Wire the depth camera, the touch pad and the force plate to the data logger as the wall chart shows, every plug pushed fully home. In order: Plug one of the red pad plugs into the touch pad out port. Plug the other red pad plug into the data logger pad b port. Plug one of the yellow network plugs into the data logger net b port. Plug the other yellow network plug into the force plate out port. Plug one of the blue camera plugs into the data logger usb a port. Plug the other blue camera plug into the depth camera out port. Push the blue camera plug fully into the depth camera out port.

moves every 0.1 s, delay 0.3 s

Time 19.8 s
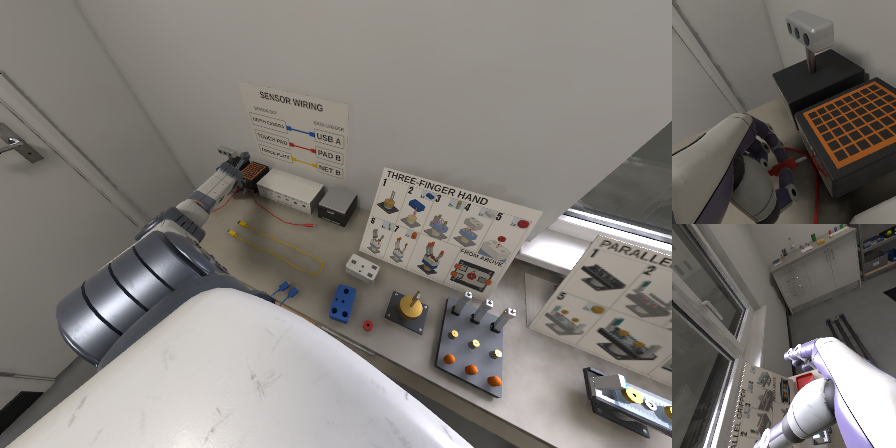C551 R628532253559550564569509428096t515488623i521606624m504606625r487607622l472604602e578480165 L400663433516594531588501453001t518465606i521444608m506454562r490456556l478458551e414597326 E539551

L502500504
L502500504t502489494i500511493
L502500504t503487493i500513492
Lt504485491i501515490
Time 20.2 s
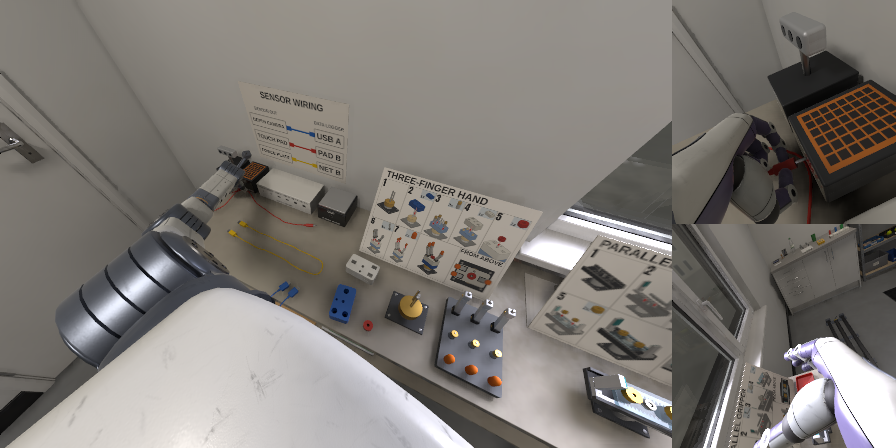C551 R628532253559550564569509428096t515488623i521606624m504606625r487607622l472604602e578480165 L400663435516594530588500453001t517465606i521444608m506454562r490456556l478458551e416597328 E539551

Lt504482490i503516489
Lt505480488i504518487
Lt505478486i505520485
Lt505477485i505521484
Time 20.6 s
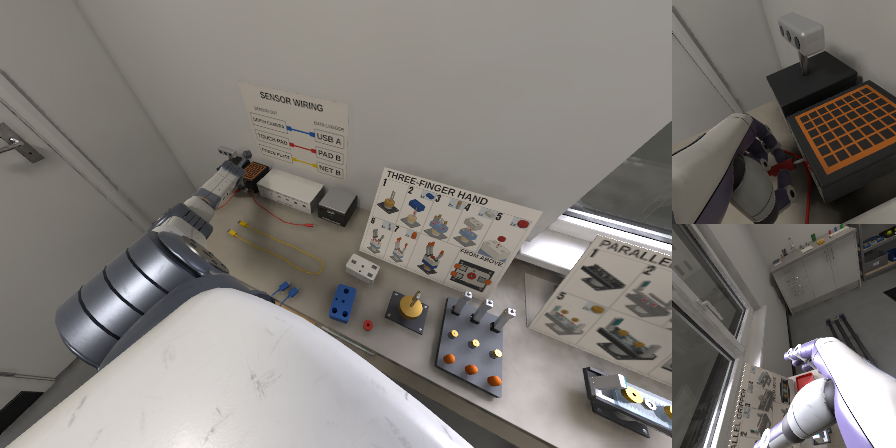C551 R628532253559550564569510428096t515488623i521606624m504606625r487607622l472604602e578480166 L401663435516594530588501453001t517465606i519444608m506454562r490456556l478458551e417597328 E539551

L501499501
L500499499
L498499496
L497499494
